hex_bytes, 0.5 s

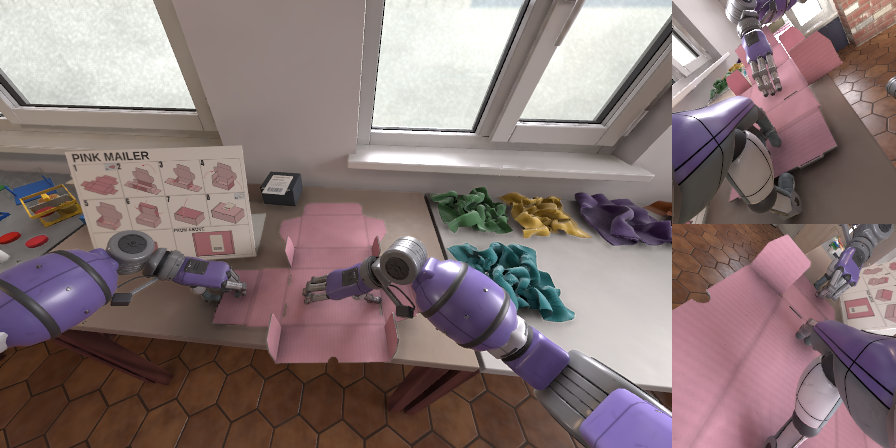R 15 512 271, 0 98 18, -100 -1 2, 96, tips 14 -37 105, 20 131 105, 3 132 106, -13 131 105. L -259 507 277, 20 98 2, -98 20 -8, 22, tips 16 -21 106, 17 -73 108, 6 -44 74, -10 -40 66. Base. Head 0 43. Camera 1308, 0 68 73, 100 0 0

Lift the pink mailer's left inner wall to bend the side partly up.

8008008008008008000008008008007FF7F380F80F7E082280080080080F73F7A983F7F3812C4680C7F8808800800800800800800800800800800800800800800
